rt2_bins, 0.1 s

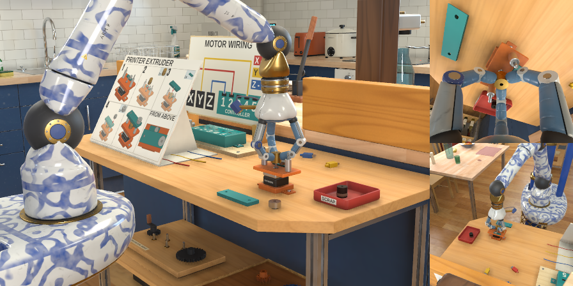R 457 -235 68, 1 -2 -100, 98 -18 2, 16, tips 0 -17 132, 15 8 132, -13 7 132. Base. Camera -508 -945 375, 72 66 -22, 68 -74 -3

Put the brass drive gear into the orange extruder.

0 128 128 126 128 128 128 252 128 128 128 128 128 128 128 128 128 128 128 128
